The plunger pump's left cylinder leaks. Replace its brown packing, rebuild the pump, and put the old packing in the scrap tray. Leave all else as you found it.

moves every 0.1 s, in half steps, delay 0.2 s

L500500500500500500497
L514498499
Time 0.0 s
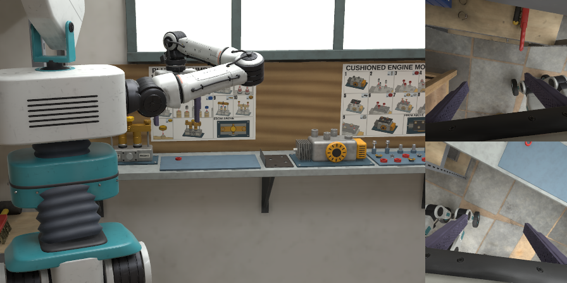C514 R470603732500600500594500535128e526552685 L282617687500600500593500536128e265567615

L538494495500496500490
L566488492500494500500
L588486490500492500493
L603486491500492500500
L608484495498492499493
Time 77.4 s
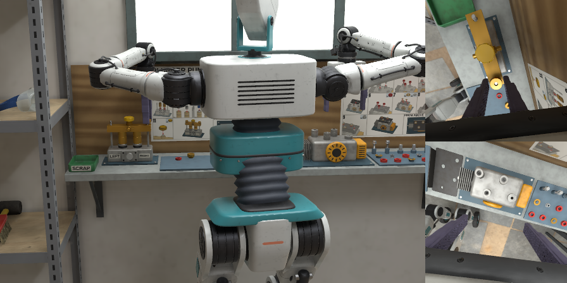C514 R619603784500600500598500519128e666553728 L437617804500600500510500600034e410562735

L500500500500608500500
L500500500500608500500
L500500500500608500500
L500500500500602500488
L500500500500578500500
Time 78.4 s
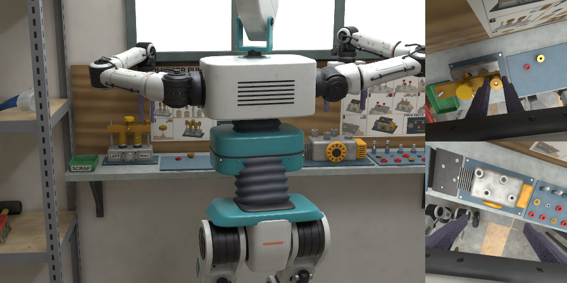C514 R619603784500600500598500519128e666552728 L437617804500600500600500506027e410562735

L500500500500392500494
L500500500500392500500
L500500500500392500500
L500500500500392500500
L500500500500392500500
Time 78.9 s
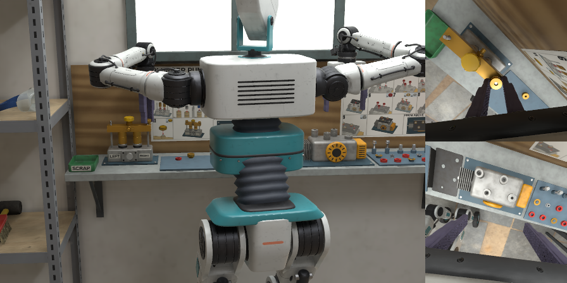C514 R619603784500600500598500519128e666553728 L437617804500600500556500583027e410561735

L500500500500392500500
L500500500500392500500
L500500500499396502510
L500500500500422500507
L500500500500458500500
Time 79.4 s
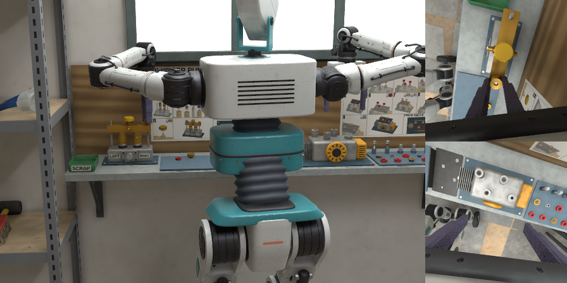C514 R619603784500600500598500519128e666553728 L437617804500600500450500587027e410562734

L500500500500522500500e500496500
L500500500500578500500
L500498500500604500500
L500500500500608500500
L500500500500608500500
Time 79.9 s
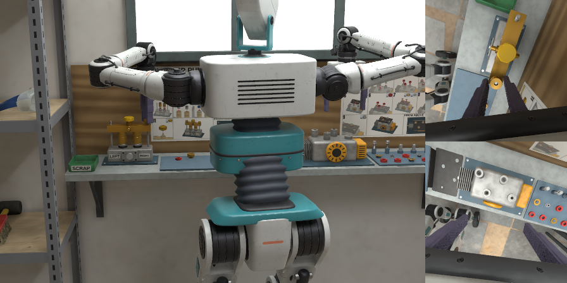C514 R619603784500600500598500519128e666552728 L437617804500600500460500592034e410561735

L500500500500608500500
L500500500500608500500
L500500500500608500500e502492501
L500500500500608500500
L500500500500608500500
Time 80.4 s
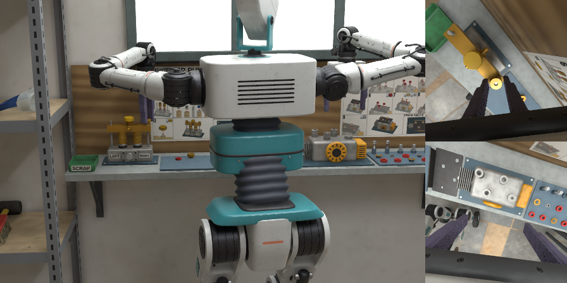C514 R619603784500600500598500519128e666553728 L437617804500600500548500588034e410562735

L500500500500608500500
L500500500500604500488
L500500500500578500500
L500500500499542502500
L500500500500478503500
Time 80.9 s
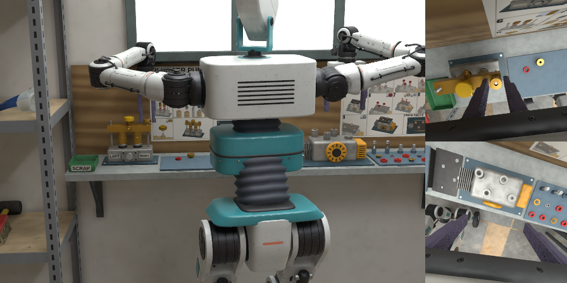C514 R619603784500600500598500519128e666552728 L437617804501600500600499499034e410562735

L500500500502422501500
L500500500501396498500
L500500500498392499500
L500500500500392500500e500494500
L500500500500392500500
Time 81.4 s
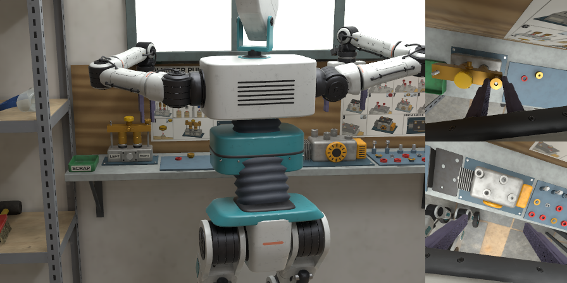C514 R619603784500600500598500519128e666553728 L437617804500600500594500535027e410562735

L500500500500392500500
L500500500500392500500
L500500500500392500500
L500500500500392500500
L502500501500392500500e500492497
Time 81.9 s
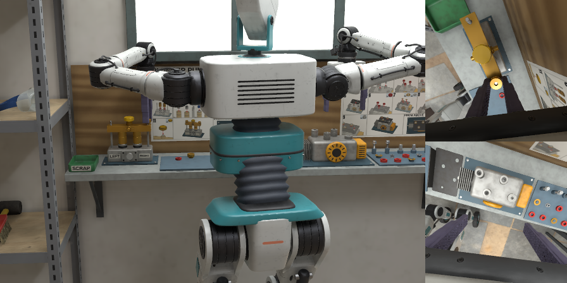C514 R619603784500600500598500519128e666553728 L437617804500600500509500600027e410562735

L502500501500396500510
L500500500500420500507
L500500500500450500500
L500500500500476500500
hold
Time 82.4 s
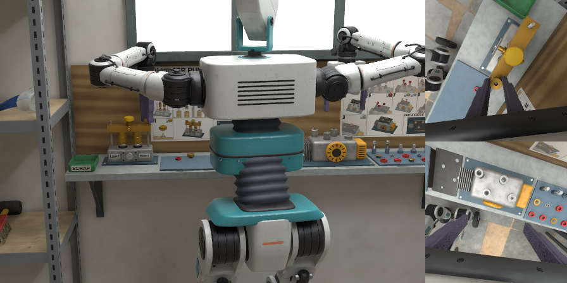C514 R619603784500600500598500519128e666553728 L437617804500600500430500571030e410561735

hold
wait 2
L500500500500546500500
L500500500500590500500
L500500500500606500500
L500500500500608500500
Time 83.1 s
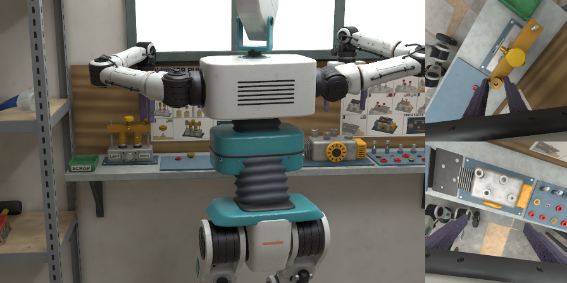C514 R619603784500600500598500519128e666553728 L437617804500600500435500576034e410561735

L500500500500610500500
L500500500500608500500
L500500500500608500500
L500500500500608500500e500496500
L500500500500608500500
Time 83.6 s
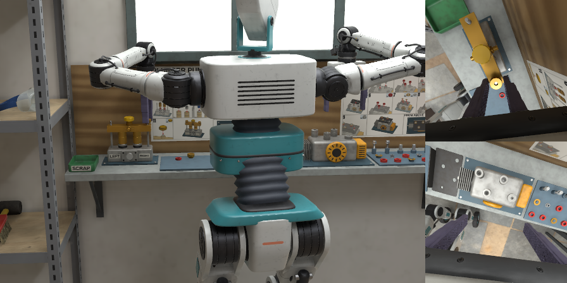C514 R619603784500600500598500519128e666553728 L437617804500600500530500596034e410562735

L500500500500608500500
L500500500500608500500
L500500500500602500488
L500500500500578500500
L500500500500542500500
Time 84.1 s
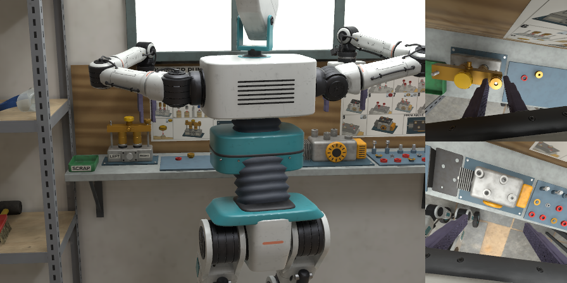C514 R619603784500600500598500519128e666553728 L437617804500600500594500534034e410562735

L500500500500478500500
L500500500500422500500
L500500500500396500500e500494500
L500500500500392500500
L500500500500392500500
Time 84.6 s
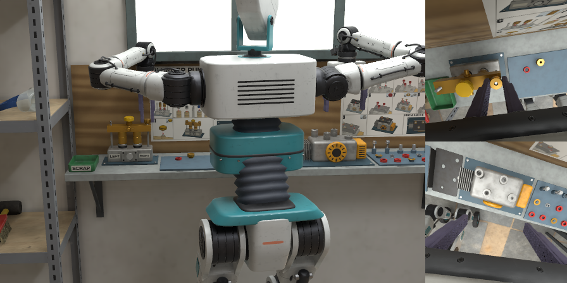C514 R619603784500600500598500519128e666553728 L437617804500600500600500506027e410562735

L500500500500392500500
L500500500500392500500
L500500500500392500500
L500500500500392500500e502490501
L500500500500392500500
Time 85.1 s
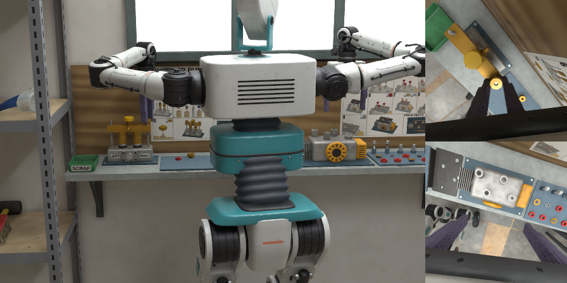C514 R619603784500600500598500519128e666553728 L437617804500600500538500592027e410562735

L500500500500392500500
L500500500500396500510
L500500500500422500507
L500500500500458500500
L500500500500520500500
